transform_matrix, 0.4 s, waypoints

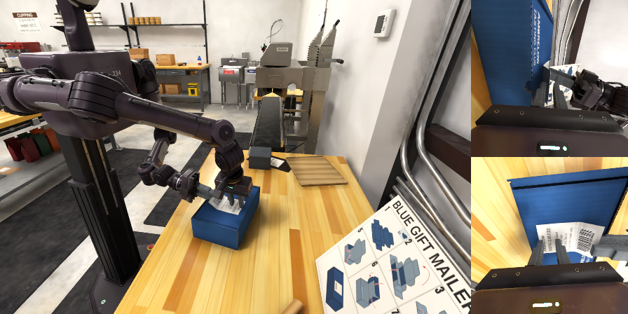R 600 -18 98, 1 26 -97, -100 1 -1, 23. L 514 -20 106, 98 -2 -18, 18 -1 98, 14. Base. Camera 817 -598 596, -32 83 -46, 94 35 0
right matrix: -0.004 -1.000 0.007 0.600 -0.967 0.005 0.256 -0.018 -0.257 -0.006 -0.967 0.098; gripper: 0.023
left matrix: 0.019 0.177 0.984 0.514 1.000 -0.006 -0.018 -0.020 0.003 0.984 -0.177 0.106; gripper: 0.014
base: 0.000 0.000 0.000

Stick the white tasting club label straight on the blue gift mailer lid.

right matrix: -0.006 -1.000 0.009 0.599 -0.965 0.008 0.262 -0.018 -0.262 -0.008 -0.965 0.094; gripper: 0.024
left matrix: 0.019 0.175 0.984 0.497 1.000 -0.007 -0.018 -0.020 0.004 0.985 -0.175 0.106
